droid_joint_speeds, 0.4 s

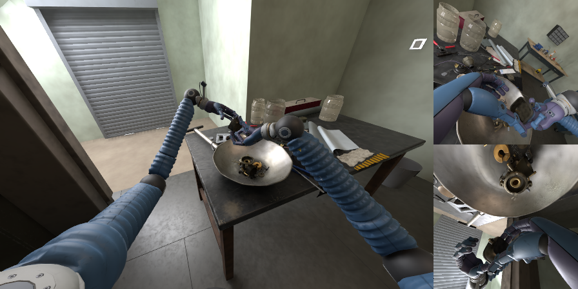R joints 63 14 -47 109 -115 63 25, 723 223 248, 52 84 15, -30 35 -89, 58, tips 14 4 144, 23 76 143, 6 77 142, -9 36 57. L joints 59 31 -9 85 100 -100 49, 760 276 266, -55 -79 -28, -82 45 35, 84, tips 15 7 142, 22 -92 142, 6 -91 142, -11 -91 138. Torso joints 237. Camera 147 43 538, 75 38 -54, 42 -91 -6

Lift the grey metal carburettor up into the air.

[-0.13, 0.33, 0.12, 0.38, 0.13, 0.16, 0.18, 0.63, 0.000, 0.000, 0.000, 0.000, 0.000, 0.000, 0.000, 0.000, 0.000, 0.000, 0.000, 0.000, 0.01, 0.03, -0.03, 0.02, -0.06, 0.01, 0.01, 0.01, -0.001, 0.033, -0.004, 0.000, -0.036, -0.001, -0.001, -0.033, 0.000, -0.001, -0.035, -0.002, 0.000]
